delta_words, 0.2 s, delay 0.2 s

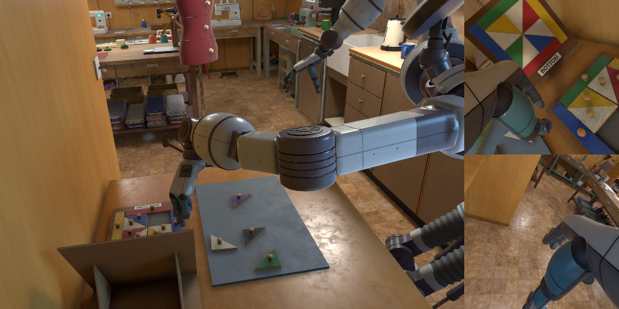R 308 514 1721, 0 100 0, -97 0 25, 119, tips 21 -14 152, 30 130 154, 6 130 155. L -165 648 926, -1 100 0, 16 0 99, 12, tips 22 -35 153, 23 -80 155, 9 -55 92. Base. Camera 738, -2 44 90, 100 4 0

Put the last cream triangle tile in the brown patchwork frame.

R left 1 tipaway 0t500500500i500500500 L right 89 down 10 near 38 cw 15 tipright 1 open 1t500500500i500501500m500500501 B500500500
